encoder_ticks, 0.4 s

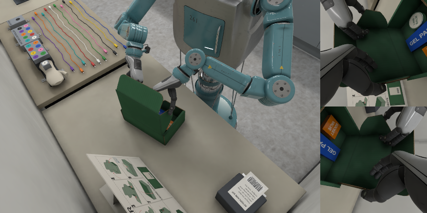R joints 50 23 -49 115 23 -77 -20, 539 -69 994, 59 -25 -77, 39 92 0, 42, tips 16 18 125, 21 75 125, 4 76 126. L joints 60 34 -63 120 23 -77 1, 526 105 995, 55 33 -77, -52 85 0, 43, tips 15 -18 125, 21 -75 125, 4 -77 125. Torso joints 326. Base. Camera 864 461 1700, -40 -43 -81, -65 75 -8
2612,2310,1494,3353,2309,1173,1822,42,16,18,125,21,75,125,4,76,126,2730,2435,1334,3416,2313,1171,2054,43,15,-18,125,21,-75,125,4,-77,125,326,0,0,2048

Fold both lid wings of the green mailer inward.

2610,2336,1498,3355,2364,1215,1773,36,15,19,125,21,70,125,4,70,126,2728,2463,1336,3418,2352,1229,2008,37,15,-19,125,21,-69,125,4,-72,125,326,0,0,2048
